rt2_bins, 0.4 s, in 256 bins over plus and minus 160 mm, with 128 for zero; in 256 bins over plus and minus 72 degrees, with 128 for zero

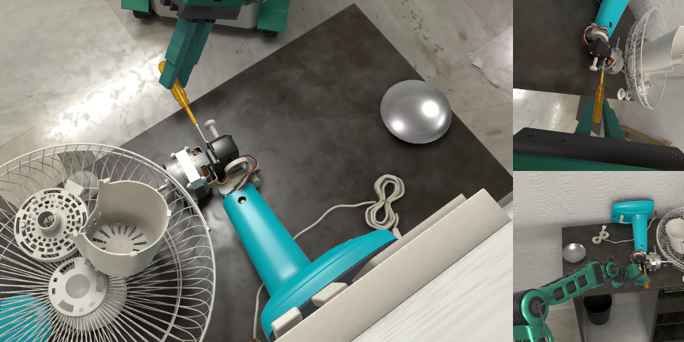R 973 157 82, 62 -29 -72, 54 -51 67, 19. Camera 1404 372 901, -34 -6 -94, -17 98 0

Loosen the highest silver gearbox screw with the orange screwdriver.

0 127 128 126 84 96 143 255
